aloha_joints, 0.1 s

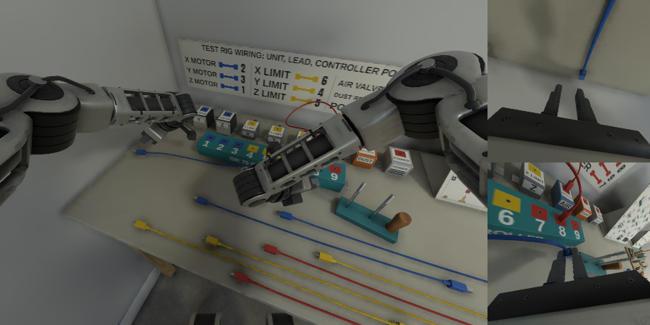R joints 90 6 -129 101 63 -109 102, 420 -174 65, 41 -76 -50, -21 -61 76, 14. L joints 85 14 -124 50 63 -83 -57, 610 313 62, 20 74 -64, -97 26 0, 27. Torso joints 391. Base. Head 0 48. Camera 119 0 482, 67 0 -74, 0 -100 0
[1.491, 0.239, -2.167, 0.865, 1.100, -1.450, -1.000, 0.25, 1.568, 0.110, -2.256, 1.766, 1.095, -1.905, 1.777, 0.13, 0.391, 0.000, 0.000, 0.000, -0.001, 0.839]

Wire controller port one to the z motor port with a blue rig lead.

[1.485, 0.236, -2.163, 0.855, 1.107, -1.466, -0.988, 0.25, 1.580, 0.123, -2.253, 1.783, 1.096, -1.882, 1.727, 0.00, 0.391, 0.000, 0.000, 0.000, -0.001, 0.839]
